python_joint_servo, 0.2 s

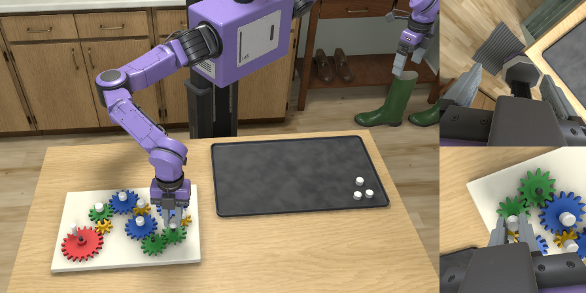R joints 131 91 52 87 -63 -105 74, 446 -611 952, 10 -10 -99, -70 -71 0, 21. L joints 147 20 30 78 -3 -97 53, 556 211 1125, 0 0 -100, 0 -100 0, 94. Torso joints 729. Base. Camera 1094 -1007 1912, -55 48 -68, 66 75 -1
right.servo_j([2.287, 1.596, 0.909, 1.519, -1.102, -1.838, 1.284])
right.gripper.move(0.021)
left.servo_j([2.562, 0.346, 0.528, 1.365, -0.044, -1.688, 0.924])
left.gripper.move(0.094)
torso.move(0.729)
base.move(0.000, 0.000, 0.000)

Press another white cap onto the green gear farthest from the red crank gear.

right.servo_j([2.285, 1.594, 0.907, 1.518, -1.103, -1.832, 1.282])
right.gripper.move(0.000)
